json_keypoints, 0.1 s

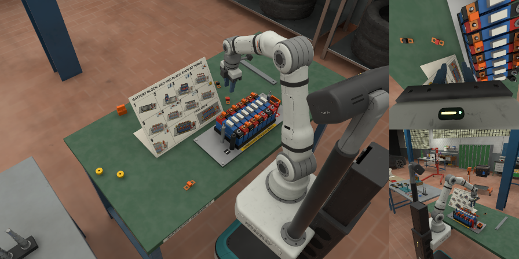R 525 -157 168, -1 0 -100, -96 29 1, 36. Base. Camera -140 691 1117, 47 -44 -76, -69 -72 -1
{"arm": {"points": [526.0, -156.4, 287.6, 552.0, -164.7, 167.4, 498.3, -148.5, 167.7]}, "base": [0.0, 0.0, 0.000]}

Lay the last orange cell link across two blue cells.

{"arm": {"points": [519.0, -84.5, 278.8, 546.4, -90.3, 158.8, 491.6, -78.0, 158.9]}}
